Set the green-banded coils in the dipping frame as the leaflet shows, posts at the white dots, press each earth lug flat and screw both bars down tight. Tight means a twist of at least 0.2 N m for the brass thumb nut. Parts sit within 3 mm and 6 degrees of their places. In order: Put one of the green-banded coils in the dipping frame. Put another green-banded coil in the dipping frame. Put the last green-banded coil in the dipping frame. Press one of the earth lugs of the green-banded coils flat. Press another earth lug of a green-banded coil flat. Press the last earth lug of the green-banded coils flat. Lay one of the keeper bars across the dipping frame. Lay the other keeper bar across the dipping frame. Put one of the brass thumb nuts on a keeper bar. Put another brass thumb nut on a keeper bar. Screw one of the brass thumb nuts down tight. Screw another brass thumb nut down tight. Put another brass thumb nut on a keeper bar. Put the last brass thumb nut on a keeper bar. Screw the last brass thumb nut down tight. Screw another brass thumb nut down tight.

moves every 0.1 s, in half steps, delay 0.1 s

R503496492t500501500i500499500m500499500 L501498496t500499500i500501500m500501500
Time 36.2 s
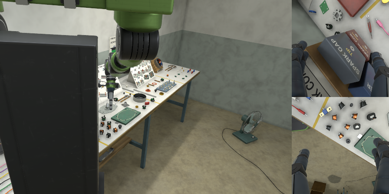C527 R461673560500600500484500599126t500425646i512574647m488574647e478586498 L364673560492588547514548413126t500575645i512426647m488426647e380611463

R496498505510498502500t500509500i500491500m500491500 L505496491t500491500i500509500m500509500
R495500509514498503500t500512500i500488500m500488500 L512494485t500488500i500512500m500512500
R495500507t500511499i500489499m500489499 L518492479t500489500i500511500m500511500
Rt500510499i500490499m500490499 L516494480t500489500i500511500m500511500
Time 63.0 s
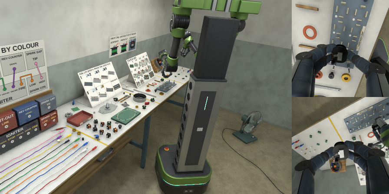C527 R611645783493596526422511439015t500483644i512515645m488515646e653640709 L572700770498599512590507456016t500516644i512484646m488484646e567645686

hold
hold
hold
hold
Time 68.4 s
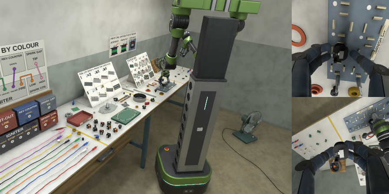C527 R609646785493596526422511439015t500483644i512515646m488515646e653640709 L568722771496600504587506451038t500528646i512473646m488473646e566643695

L491442490
L474434482500494500500
L446436466501488503500
L417442453505482504500
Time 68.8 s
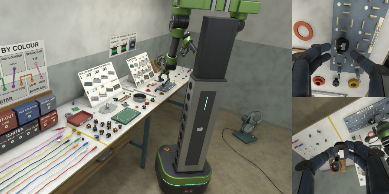C527 R609646785493596526422511439015t500483644i512515646m488515646e653640709 L565714770496600504588506452038t500528646i512473646m488473646e566644692

L386456440510476508500
L363466432514470509500
L347474424514468514500
L340478419514466516500
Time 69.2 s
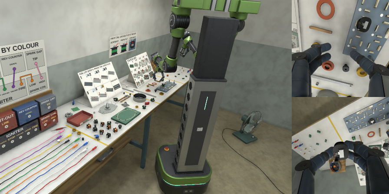C527 R609646785493596526422511438015t500483644i512515646m488515646e653640709 L545706760491599509594512467038t500528646i512473646m488473646e565646680

L338482414513468517500
L340486408510468519500
L341488404508472518500
L343492399504472518500
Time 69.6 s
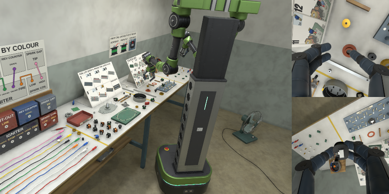C527 R609646785493596526422511439015t500483644i512515646m488515646e653640709 L522704748482597513596520482038t500528646i512473646m488473646e566646674

L345494393502474518500
L349496388500476519500
L352498385498478516500
L356500380495478513500
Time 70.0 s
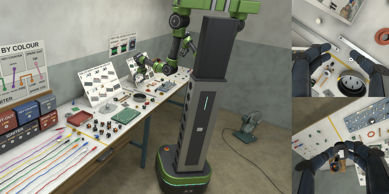C527 R609646785493596526422511438015t500483644i512515646m488515646e653640709 L495703730471595512596529497038t500528646i512473646m488473646e564646673

L360502375494478511500
L365506368493478508500
L370508366492478505500
L373510363491478501500
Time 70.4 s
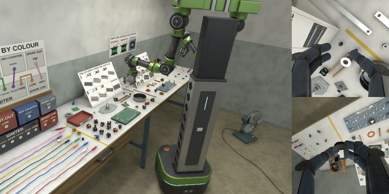C527 R609646785493596526422511438015t500483644i512515646m488515646e653640709 L476704713467594506594533506038t500528646i512473646m488473646e559646674

L381512359491478497500
L387514359492478493500
L401516369493480489500
L416514380496482488500
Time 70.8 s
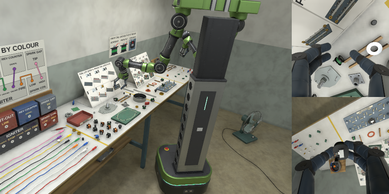C527 R609646785493596526422511438015t500483644i512515646m488515646e653640709 L458706692469595499594531516038t500528646i512473646m488473646e546643674

L440510406497486486500
L463506431499490485500
L483502460
L495500479
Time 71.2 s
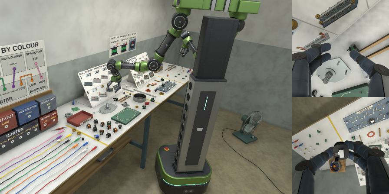C527 R609646785493596526422511439015t500483644i512515646m488515646e653640709 L448709676477597496595523523038t500528646i512473646m488473646e530638671

hold
L501498496498500499500
hold
hold
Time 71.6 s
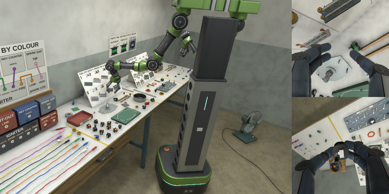C527 R609646785493596526422511439015t500483644i512515646m488515646e653640709 L448709675478597495595522523038t500528646i512473646m488473646e529637671

L503506497t500504500i500496500m500496500
L504514495500498500500t500513500i500488500m500487500
L505526493t500513500i500487500m500486500
L505536493500496500500i500490500m500490500
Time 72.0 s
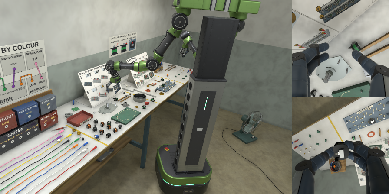C527 R609646785493596526422511439015t500483644i512515646m488515646e653640709 L448710675478598495595522523052t500536646i512466647m488466647e529637671

L504540495
L504540495t500502500
L503532497
L503524497
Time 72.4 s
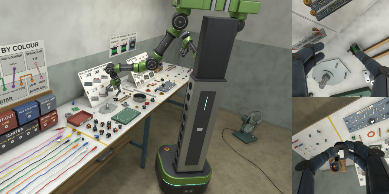C527 R609646785493596526422511439015t500483644i512515646m488515646e653640709 L448717675479598494594522524065t500542646i512460647m488459647e527637670

L504514501
L505508504
L509508510
L510508514
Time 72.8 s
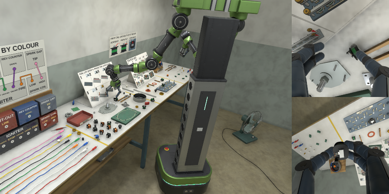C527 R609646785493596526422511439015t500483644i512515646m488515646e653640709 L449718675479598494595522524065t500541645i512459647m488459647e527636670

L513510517
L513512517
L514508516
L512502515
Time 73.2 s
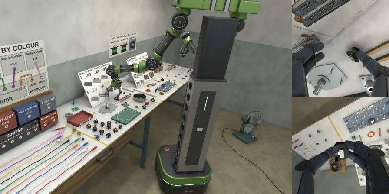C527 R609646785493596526422511438015t500483644i512515646m488515646e653640709 L450720678479598494594522524066t500542646i512459647m488459647e528637671

L511486510
L508470507
L506456502498510499500
L502448501496524499500
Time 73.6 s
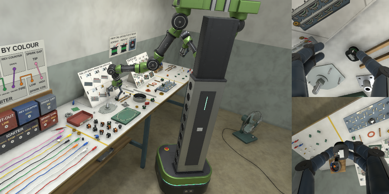C527 R609646785493596526422511439015t500483644i512515646m488515646e653640709 L451717680479598494595522524066t500542646i512459647m488459647e530638672

L494456500489552500500
L487466500485582501500
L492480499481608495500
L501486498479624486500
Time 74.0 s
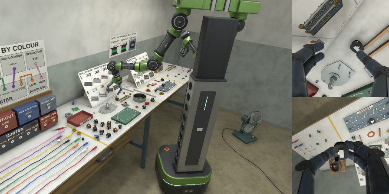C527 R609646785493596526422511439015t500483644i512515646m488515646e653640709 L450712680477597496597523495066t500542646i512459647m488459647e531638673

L515490495478630477500
L521492495478630473500
L521492495479630475500
L517494493482632479500
